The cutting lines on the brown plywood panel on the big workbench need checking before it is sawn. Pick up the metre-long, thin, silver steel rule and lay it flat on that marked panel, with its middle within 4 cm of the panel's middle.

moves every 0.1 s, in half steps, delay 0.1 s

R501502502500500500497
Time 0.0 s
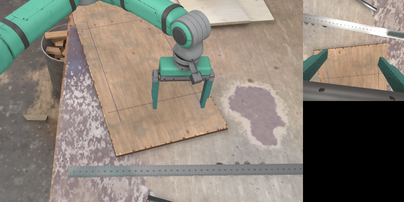C550 R533716433500600500400500492128e462659496

R493504501501496502500
R479508496503490503494
R461514493505482506500
R444520489508474509493e493482504
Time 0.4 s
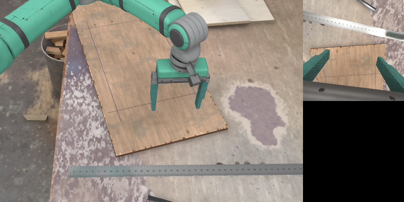C550 R531717432499600501401499489119e462659497

R432526486509468511500e491474502
R428528484510466512493e493480501
R425532484509466514500
R426534483509466514493
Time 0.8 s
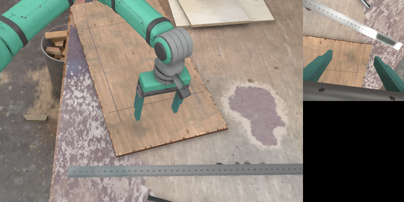C550 R515722428490599507407493464105e460655497

R425538484510466512500
R426540483510466512493
R426540483509466514500
R429542483509466514493
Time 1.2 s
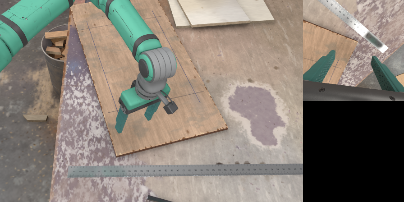C550 R501729425481598511418490444091e460655497

R429544483509466511500
R432544483509466511493
R435546484510466512500
R438548484509466514493
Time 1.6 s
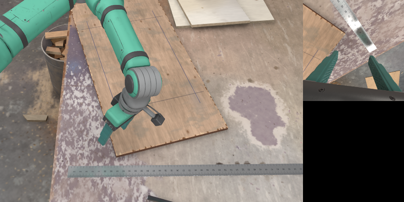C550 R484739420468594511438488422077e461658497

R439548485507466512500
R442548486509466511496
R446550485510466512500
R450552486510466512500
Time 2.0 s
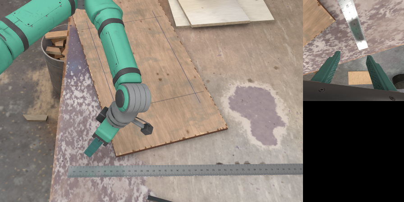C550 R472748417459591509458490410066e462663497

R454552488509466511500
R459550487509466511500
R464548491509466511500
R471548490509468511500
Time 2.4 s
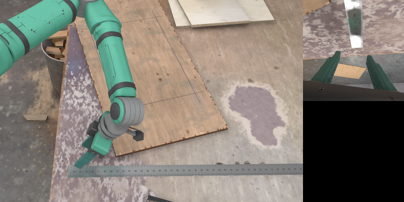C550 R460760413449586503486495401066e462671497

R479540494508474509500
R486530496505480506500
R494518499503488503500
R498508501501496502500
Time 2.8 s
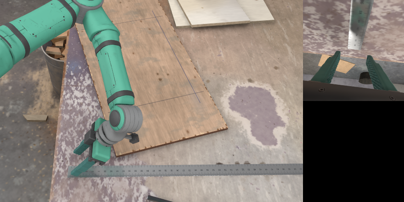C550 R456768412444583498504500400066e461677498

hold
hold
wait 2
R504502502
R505502503
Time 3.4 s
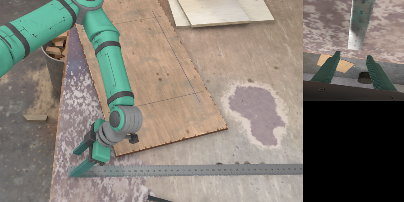C550 R456768412444583498505500400066e460678498

hold
hold
R501504502
R501518502
R498534501
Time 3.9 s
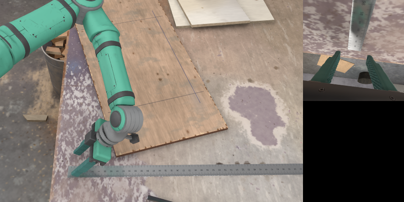C550 R456769412444583498505500400066e460678498

R498544501
R501546502
R503536500
R501524502e497520500
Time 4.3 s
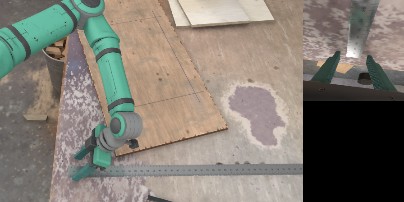C550 R456777412443582497505500400066e461683497

R503512503
R503508503500500500460
R503508503500500500460
R500508503500500500460
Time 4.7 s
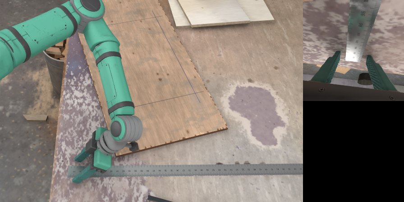C550 R456779412443582497505500400058e461686497

R500508503499500498490
R500508503499500498490
R500508503500500500490
hold
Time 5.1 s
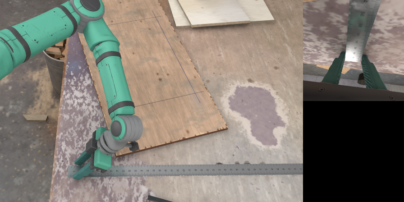C550 R456779412443582497505500400042e461686497

hold
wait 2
R488508502
R473508502
R453508500
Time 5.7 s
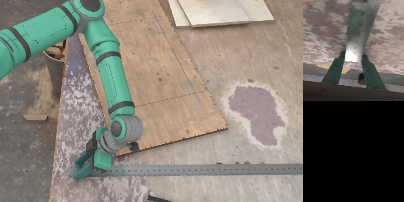C550 R456779412443582497505500400042e461686497

R440506500
R432506499
R429506499
R429506499
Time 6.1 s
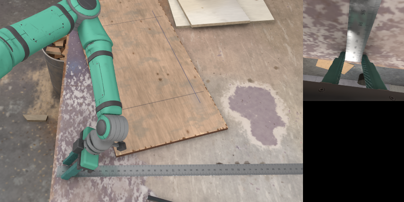C550 R447779411444583497505500400042e457686499

R439506498
R449506498
R467508501500500500512
R483512501
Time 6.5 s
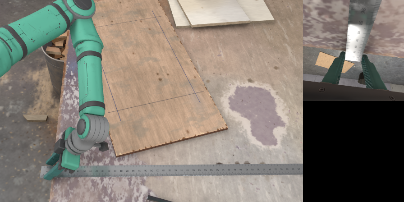C550 R432779411444583497505500400042e453688502

R496514501
R501510502
hold
hold
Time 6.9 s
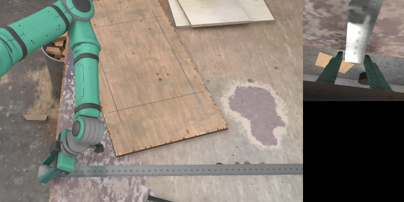C550 R430781411444583497505500400054e452689502

hold
R503500503500500500460
R503502503500500500460
R501502502498500501460
hold
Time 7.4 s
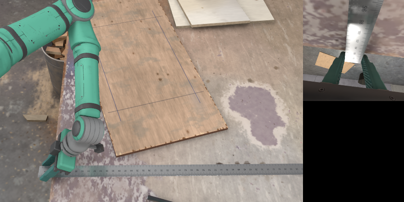C550 R430782411444583497505500400041e452689502

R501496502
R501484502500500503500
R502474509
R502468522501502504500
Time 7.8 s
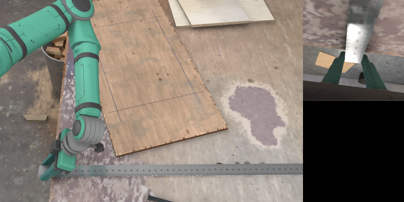C550 R430780411443582497505500400042e452688502

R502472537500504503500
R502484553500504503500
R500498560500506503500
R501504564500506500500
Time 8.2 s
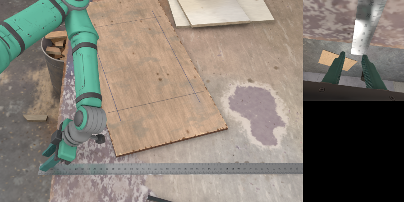C550 R430775418442581499502500400042e447681506

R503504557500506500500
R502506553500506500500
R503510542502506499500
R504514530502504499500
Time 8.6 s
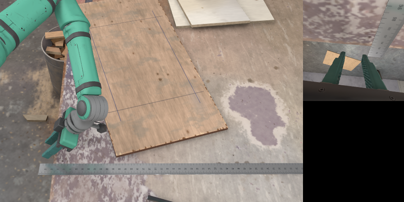C550 R429775429441581500499499400041e438676510

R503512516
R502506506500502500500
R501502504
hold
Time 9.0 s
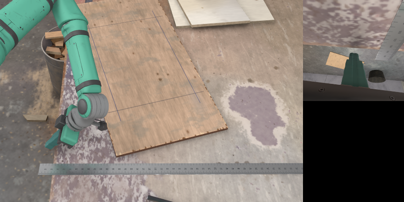C550 R430777433442581502496500400000e437675510

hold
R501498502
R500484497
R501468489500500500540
